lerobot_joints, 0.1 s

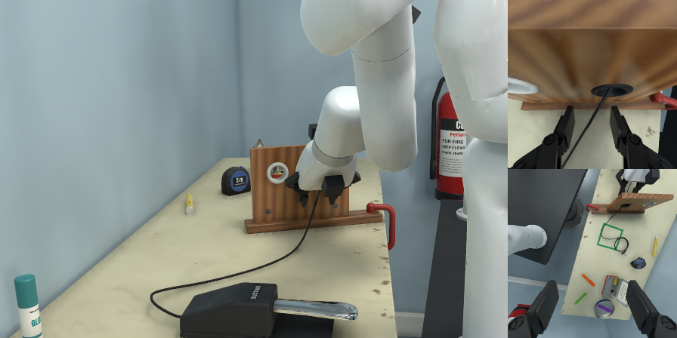R joints 35 -48 -16 122 -1 96 -95, 302 -270 374, 7 23 -97, 88 44 17, 89. L joints 118 -33 -71 162 46 -20 -74, 378 39 79, 33 -61 -72, -88 -48 0, 50. Camera 121 1081 373, 34 -91 -22, -94 -34 -4
{"right_j1.pos": 34.9, "right_j2.pos": -48.3, "right_j3.pos": -16.4, "right_j4.pos": 121.7, "right_j5.pos": -1.4, "right_j6.pos": 96.2, "right_j7.pos": -94.9, "right_grip.pos": 100, "left_j1.pos": 117.7, "left_j2.pos": -32.8, "left_j3.pos": -71.0, "left_j4.pos": 161.6, "left_j5.pos": 46.5, "left_j6.pos": -20.5, "left_j7.pos": -74.1, "left_grip.pos": 56}

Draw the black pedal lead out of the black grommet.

{"right_j1.pos": 34.9, "right_j2.pos": -48.2, "right_j3.pos": -16.5, "right_j4.pos": 121.6, "right_j5.pos": -1.4, "right_j6.pos": 96.2, "right_j7.pos": -94.9, "right_grip.pos": 100, "left_j1.pos": 119.3, "left_j2.pos": -33.1, "left_j3.pos": -72.4, "left_j4.pos": 161.6, "left_j5.pos": 45.8, "left_j6.pos": -21.7, "left_j7.pos": -73.7, "left_grip.pos": 56}
